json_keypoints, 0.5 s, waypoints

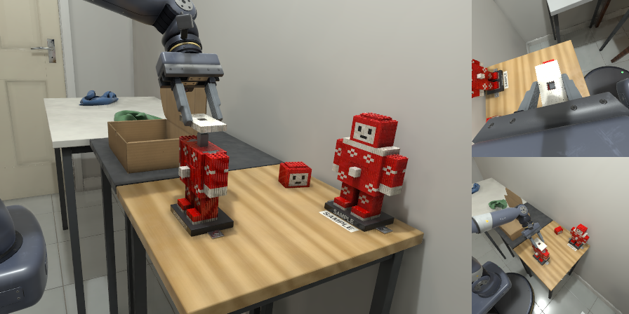R 430 -150 200, -5 -63 -77, -100 8 -1, 47. Base. Camera 132 -676 321, 55 78 -30, 82 -56 6
{"arm": {"points": [435.8, -73.8, 292.8, 463.5, -152.4, 200.2, 397.0, -146.8, 199.6]}, "base": [0.0, 0.0, 0.000]}

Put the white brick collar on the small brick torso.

{"arm": {"points": [436.5, -77.9, 283.1, 458.4, -155.9, 190.0, 401.8, -151.0, 190.0]}, "base": [-0.1, 0.0, 0.000]}
